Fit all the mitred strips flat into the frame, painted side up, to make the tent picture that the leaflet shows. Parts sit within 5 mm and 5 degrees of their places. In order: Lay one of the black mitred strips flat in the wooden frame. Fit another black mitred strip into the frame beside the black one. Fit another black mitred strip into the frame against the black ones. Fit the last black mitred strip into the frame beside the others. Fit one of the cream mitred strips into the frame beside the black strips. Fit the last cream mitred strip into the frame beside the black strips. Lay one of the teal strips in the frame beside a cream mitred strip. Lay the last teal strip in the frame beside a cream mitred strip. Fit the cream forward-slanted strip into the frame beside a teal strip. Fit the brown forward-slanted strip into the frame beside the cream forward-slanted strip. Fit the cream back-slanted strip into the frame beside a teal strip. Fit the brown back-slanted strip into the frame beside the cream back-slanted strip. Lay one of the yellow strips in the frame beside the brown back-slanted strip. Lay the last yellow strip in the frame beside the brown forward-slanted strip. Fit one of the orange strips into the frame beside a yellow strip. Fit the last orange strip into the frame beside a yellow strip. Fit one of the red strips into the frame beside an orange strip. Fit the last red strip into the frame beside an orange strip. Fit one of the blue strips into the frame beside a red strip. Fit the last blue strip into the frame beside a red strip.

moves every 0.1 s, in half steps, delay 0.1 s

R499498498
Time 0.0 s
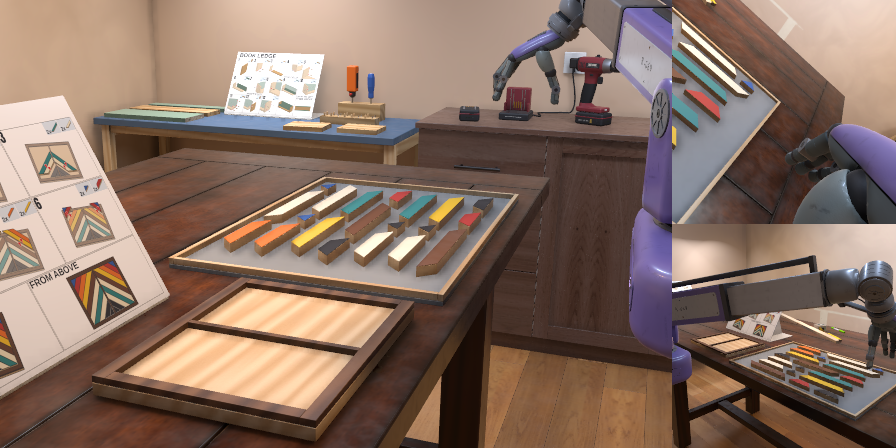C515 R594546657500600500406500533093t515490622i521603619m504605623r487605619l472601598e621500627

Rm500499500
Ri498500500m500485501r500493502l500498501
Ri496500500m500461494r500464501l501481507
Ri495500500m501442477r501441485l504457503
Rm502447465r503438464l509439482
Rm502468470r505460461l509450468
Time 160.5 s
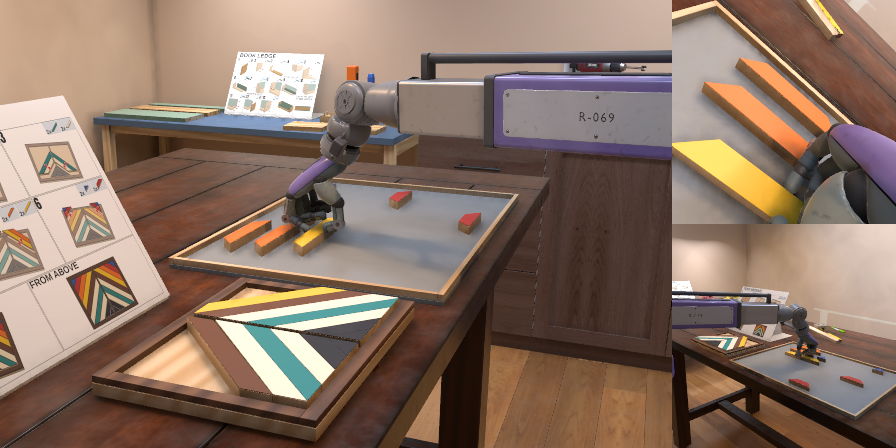C515 R493593571519598493409520535007t517528604i518563605m507536586r492531578l482532570e529537552

R502476499m500498496r500499496l502499496
R503470501t500509496i501492497m500498496r500499496l502500496
R501466491498498501500m500498496r500499496l501500496
R496464474497494499500t500509495m500499496r500499496l501499496
R489468449499490498500m500499496r500499496l500499496
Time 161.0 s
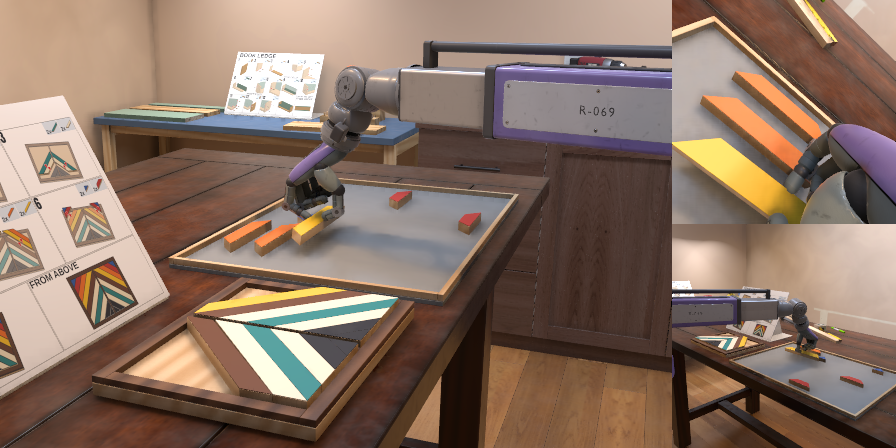C515 R494588571519598493408520535004t518529606i518562604m507533580r492530573l484531564e530533552

R484474427499488498500m500499496r500499496l500500496
R479484403499484498500m500499496r500499496l500500497
R476490383499480498500m500499496r500499496l500500498
R473494369499476498500m500500496r500500496l500500498
R472496361499476498500
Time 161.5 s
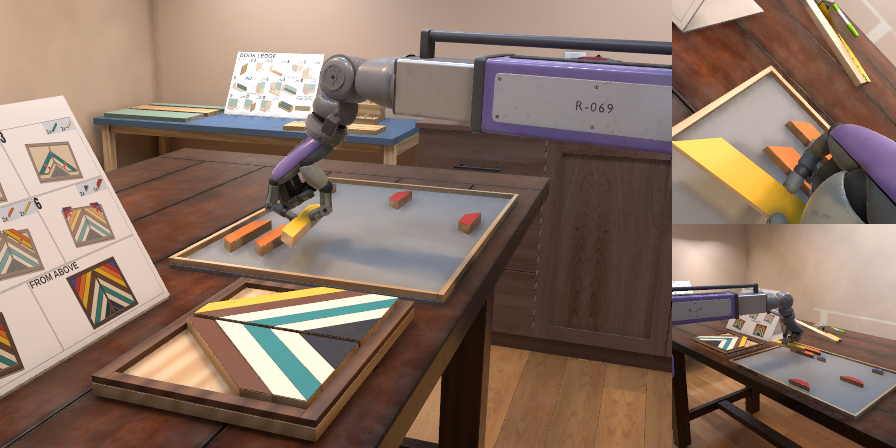C515 R488583548522598496405522522003t518529606i518562604m507532574r492528567l483530558e526528536

R470498362499476498500
R471498363499476498500t500509494m500501498r500500497
R471498363497474499500
R473498365497476497500
R472498363497476497500
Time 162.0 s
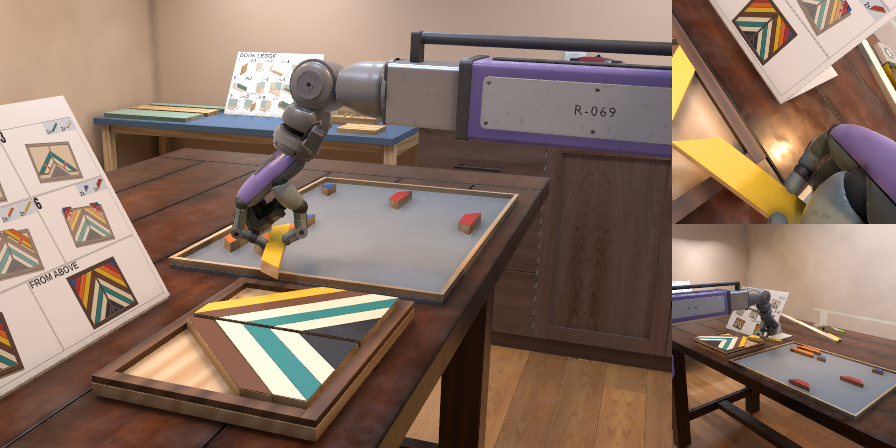C515 R481582517524597501403524503003t518529606i518563604m507533570r492528564l483531556e520527510

R471498363499476498500
R471498363499476498500
R470498362499476498500
R471500363497476499500
R471502365497476499500
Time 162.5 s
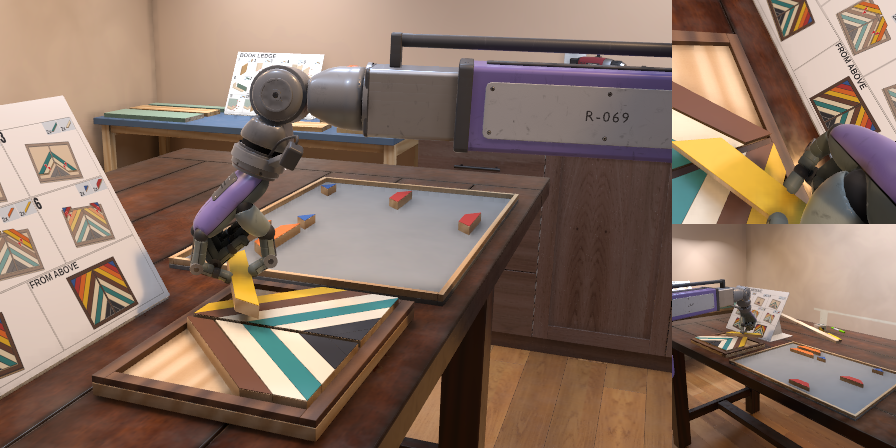C515 R472582479526596507406527481003t518529606i518563604m507533570r492528564l483531556e511527484

R472504373499478498500
R477506391499480498500
R482506415497484499500
R488506436497488499500
R493504460
